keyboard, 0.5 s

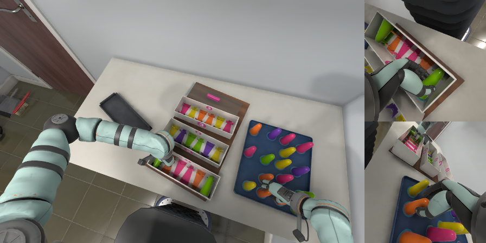R 285 691 23, 0 100 0, -61 0 79, 25, tips 13 21 104, 18 58 105, 4 58 105. L -126 715 161, -51 81 30, -68 -59 44, 23, tips 14 -21 104, 17 -56 105, 4 -57 105. Base. Camera 760, -4 91 42, 100 5 0

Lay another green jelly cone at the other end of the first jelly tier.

L> z11 thumb -3 21 2 index -1 -10 1 middle 1 -8 1
